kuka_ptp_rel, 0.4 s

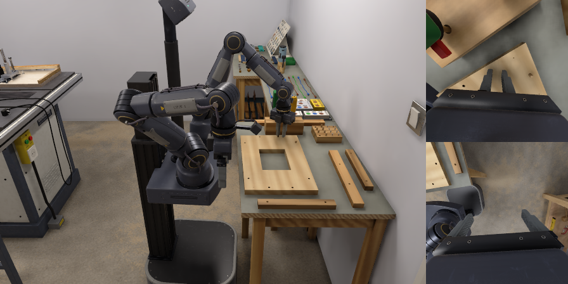R joints -30 -28 -41 91 -39 104 -20, 205 -484 271, 0 0 -100, 0 -100 0, 110. L joints -20 27 -14 106 -18 52 76, 437 178 47, 0 2 -100, 84 -54 -1, 20. Torso joints 453. Base. Camera 260 -1264 810, -9 86 -49, 100 10 -2

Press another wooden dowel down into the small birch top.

R: PTP_REL {A1 -0.03, A2 -0.06, A3 -0.18, A4 0.14, A5 -0.04, A6 -0.17, A7 -0.05}
L: PTP_REL {A1 0.62, A2 1.16, A3 0.73, A4 -8.43, A5 1.71, A6 6.96, A7 -2.62}
L: GRIP(20.3)
SET_torso({t1 1.0})
